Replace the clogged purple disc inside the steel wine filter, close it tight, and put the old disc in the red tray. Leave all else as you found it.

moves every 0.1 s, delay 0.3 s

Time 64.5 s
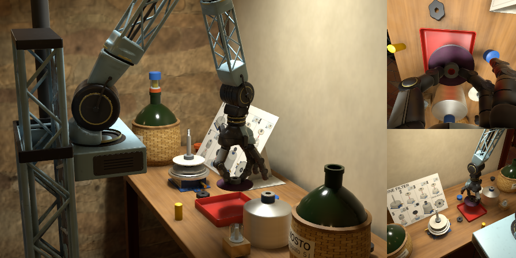C515 R533662684500600500591500541031t500471675i530595676m500526677r470595676e496486658

hold
R499509501
R499519501
R500528502
R500532502
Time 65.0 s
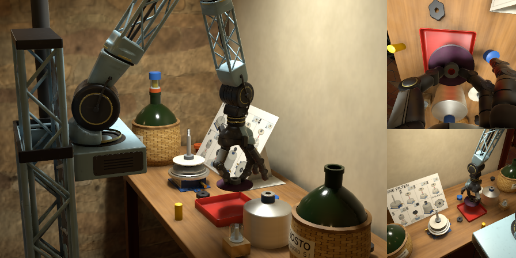C515 R533662684500600500591500541031t500471675i530595676m500526677r470595676e496486658

R499533501
R499530500
R499522500
R500515500
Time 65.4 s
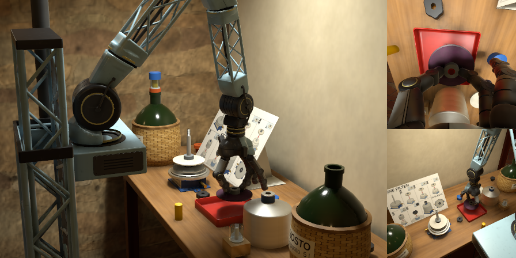C515 R533672685500600500591500541031t500471675i530595676m500526677r470595676e505493664

R500509500
R500505499t500510497m500485495
R500502500t500503499m500495499
Rt500499500m500501500
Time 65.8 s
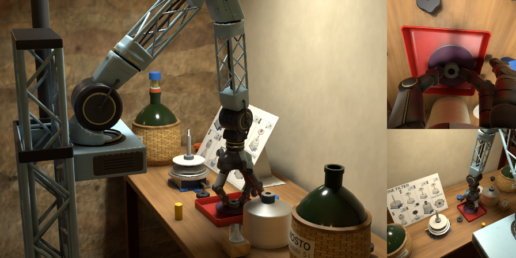C515 R533683685500600500591500541031t500471675i530595676m500526677r470595676e512501671

hold
Rt500499500m500501500
Rt500499500m500501500
Rt500497500m500503500
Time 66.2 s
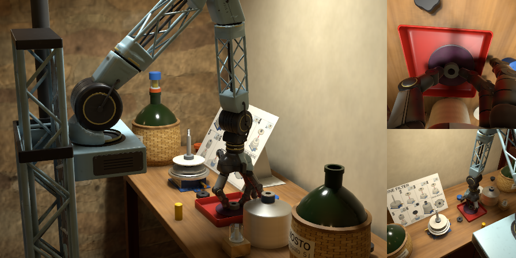C515 R533684685500600500591500541034t500470675i530595676m500527678r470595676e513502672

Rt500492500i500510495m500508500r500510495
Rt500487500i500517491m500513500r500517491
Rt500487500i500517490m500513500r500521487
Rt500490500i500516489m500511500r500517487
Rt500499501i500513491m500507501r500510492
R500494500t500503501i500509493m500500501r500509493
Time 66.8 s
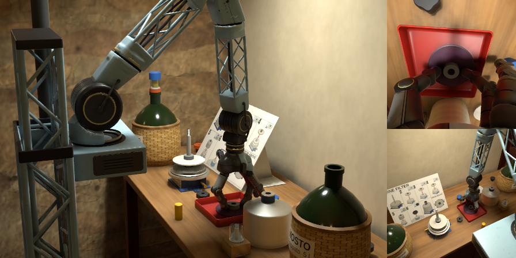C515 R533684685500600500591500541052t500461675i530607670m500536677r470608670e513502672

R500486500i500506495m500496500
R501477499m500495500r500505496
R503471498501501500500t500501500i500503497m500496500
R508472495501503500500
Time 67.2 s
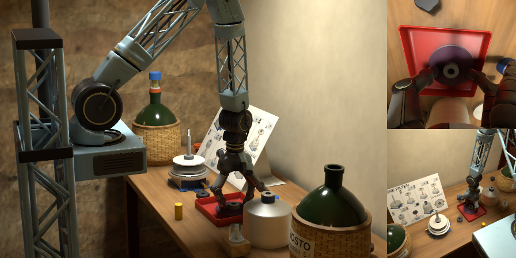C515 R533683685500600500591500541062t500458676i530622660m500543678r470621660e513501672

R516477492500506501500r500501499
R524484489500509501500i500503497r500502498e499495475
R531489486500511501500i500503497e504500476
R538491482500513500500i500503497e507503479
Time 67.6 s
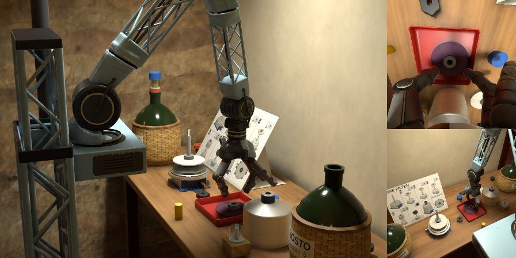C515 R535671683501600500592499538056t500459676i530620662m500539678r470623659e505493664

R544490480500515500500i500503497r500503497
R547489477500517500500i500503497
R548490476500517500500
R548490478500517500500i500505496
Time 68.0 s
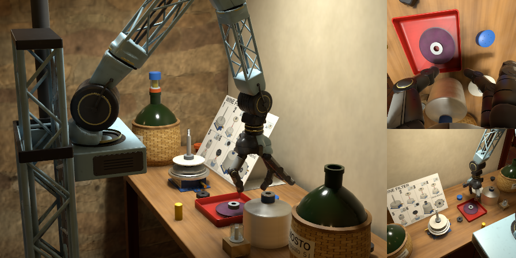C515 R549666677500600500598500522056t500459676i530617663m500538678r470623659e506492654

R548489478500516499500
R544491479500515499500i500505496
R538494482500513499500i500505496
R532502485500511500500i500504496
